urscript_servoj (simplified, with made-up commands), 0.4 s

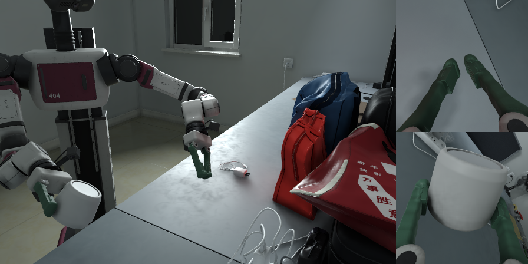R joints 41 -7 63 -148 30 -68, 658 64 906, 83 52 -23, 55 -63 55, 86. L joints 6 65 100 -124 53 57, 501 396 863, 74 0 -67, 46 -73 51, 9. Torso joints 664. Camera 1240 195 1291, -90 22 -36, 24 97 1
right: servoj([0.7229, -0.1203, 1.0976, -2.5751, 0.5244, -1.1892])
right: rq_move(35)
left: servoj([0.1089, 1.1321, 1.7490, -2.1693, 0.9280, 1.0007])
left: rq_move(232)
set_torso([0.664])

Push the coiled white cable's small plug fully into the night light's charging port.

right: servoj([0.7223, -0.1202, 1.0995, -2.5780, 0.5249, -1.1860])
right: rq_move(58)
left: servoj([-0.3303, 1.4007, 1.7127, -2.0867, 0.3095, 0.8924])
left: rq_move(231)
